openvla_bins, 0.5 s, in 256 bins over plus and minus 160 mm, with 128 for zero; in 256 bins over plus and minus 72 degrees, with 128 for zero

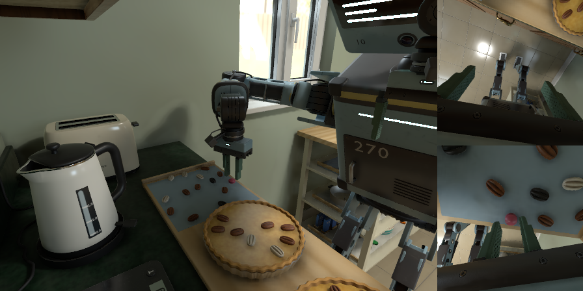R 44 89 772, 2 93 38, -81 -21 55, 30. L 353 -8 445, 1 93 37, -63 -28 72, 110. Base. Camera 413, -1 -93 -37

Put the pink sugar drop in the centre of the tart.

127 140 133 128 128 128 69 128 128 128 128 128 128 255 128 128 128
